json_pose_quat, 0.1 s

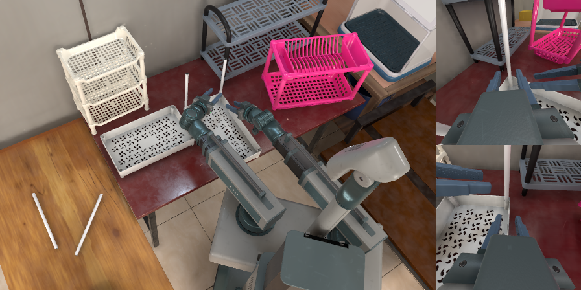R 536 363 828, 58 58 -57, 69 -73 -5, 30. L 535 443 882, 91 -24 -34, -26 -97 0, 34. Camera -520 301 2214, 52 5 -85, 23 -97 9
{"right": {"position": [0.536, 0.363, 0.828], "rotation": [0.191, -0.826, -0.317, -0.424], "gripper": 0.030}, "left": {"position": [0.535, 0.443, 0.882], "rotation": [0.074, 0.812, -0.106, 0.570], "gripper": 0.034}}

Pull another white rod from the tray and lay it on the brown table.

{"right": {"position": [0.541, 0.370, 0.809], "rotation": [0.176, -0.847, -0.323, -0.382]}, "left": {"position": [0.557, 0.436, 0.883], "rotation": [0.073, 0.810, -0.106, 0.572]}}
